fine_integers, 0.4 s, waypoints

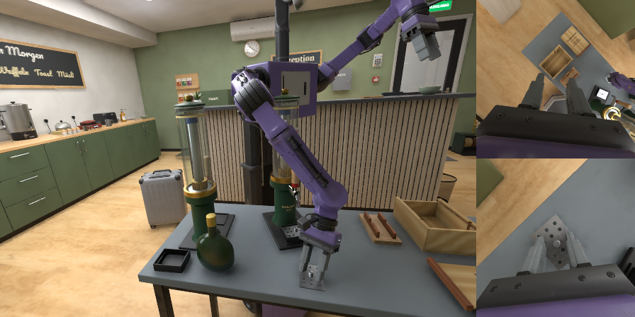R 492 -388 21, 5 -42 -91, -99 -13 0, 36. L 547 118 574, 41 -11 -90, -26 -97 0, 40. Base. Camera 762 -811 498, -77 57 -29, 61 79 -7
49177,-38781,2072,21149,-18620,4637,3646,54664,11836,57359,29837,-3923,6673,3965,0,0,0

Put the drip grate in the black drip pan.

49192,-38772,2008,21160,-18622,4651,46,54668,11839,57355,29837,-3923,6671,3965,0,0,0
